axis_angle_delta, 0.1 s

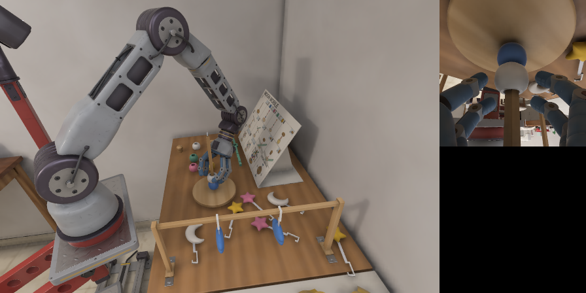R 686 43 841, -58 -24 -78, 39 -92 -1, 58, tips 18 -38 147, 18 36 146, -18 31 146, -18 -31 146. Base. Camera 457 -575 1382, 35 77 -53, 89 -45 -8

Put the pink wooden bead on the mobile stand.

position: 1.1 0.8 0.4; rotation: 0.02 -0.16 0.99 2.3; gripper: 5.4; thumb: 0.0 0.3 -0.1; index: 0.0 -0.3 0.0; middle: 0.0 0.2 0.0; ring: 0.0 -0.2 0.0
base: 0.0 0.0 0.0
